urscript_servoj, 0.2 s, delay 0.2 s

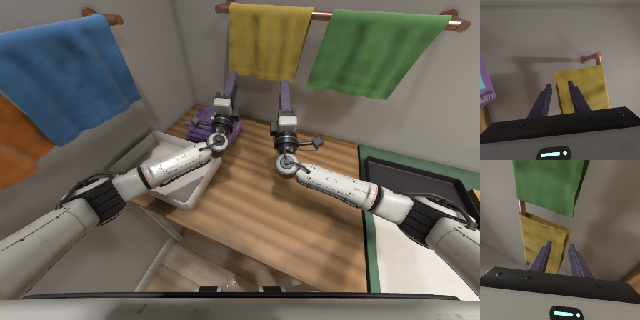R joints 47 30 -72 95 -62 -66 5, 662 -143 1021, 93 -5 37, 35 -16 -92, 43. L joints 53 15 -70 75 -61 -47 18, 728 22 1021, 94 -18 29, -29 5 96, 42. Torso joints 316. Base. Head 0 50. Camera 147 0 1280, 64 0 -77, 0 -100 0
servoj([0.8234, 0.5238, -1.2646, 1.6520, -1.0768, -1.1579, 0.0950]) # right
rq_move(169) # right
servoj([0.9284, 0.2566, -1.2189, 1.3108, -1.0729, -0.8170, 0.3227]) # left
rq_move(171) # left
set_torso([0.316])
set_base([0.000, 0.000, 0.0000])
set_head([0.0014, 0.8720])

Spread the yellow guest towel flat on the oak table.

servoj([0.8078, 0.4362, -1.2468, 1.5685, -1.1514, -1.2537, 0.1510]) # right
servoj([0.9345, 0.2218, -1.2471, 1.1974, -1.2719, -0.8521, 0.5186]) # left
set_base([0.000, 0.000, 0.0002])
